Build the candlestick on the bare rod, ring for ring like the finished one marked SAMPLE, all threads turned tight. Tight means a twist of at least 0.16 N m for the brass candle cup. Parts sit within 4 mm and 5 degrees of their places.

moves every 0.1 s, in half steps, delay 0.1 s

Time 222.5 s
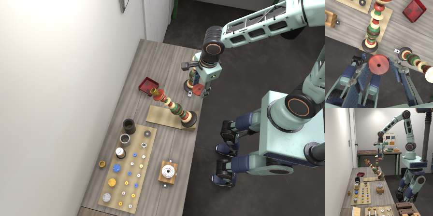C565 R535706367499600499460500592056e605587347

R502452593
R503458597
R505474600
R508490601
R510514587e491514550
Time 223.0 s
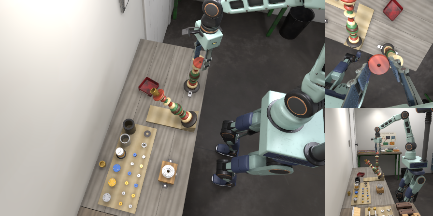C565 R536695393499600499460500592056e606587352

R509532567
R506534536
R501528512
R500522500
R499518498
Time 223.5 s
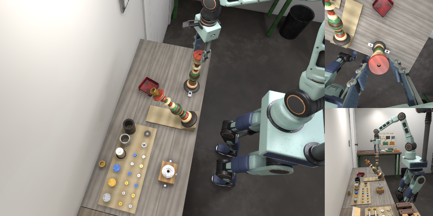C565 R538702406500600500460500592056e603591363

R500510500
hold
hold
hold
R500506500
R500512500
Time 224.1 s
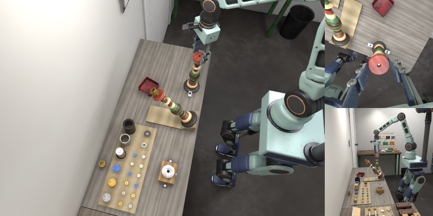C565 R538704406499600500460500592056e602591364

R500516500
R500516500500500500514
hold
hold
R500500500
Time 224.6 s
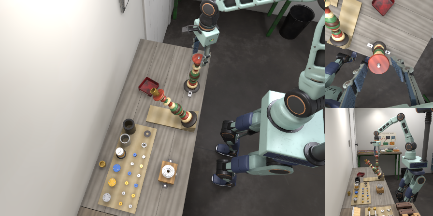C565 R538707406499600500460500592070e601592365

hold
hold
R485500494
R468498485500500500497
R442496475
R422494470500500500477
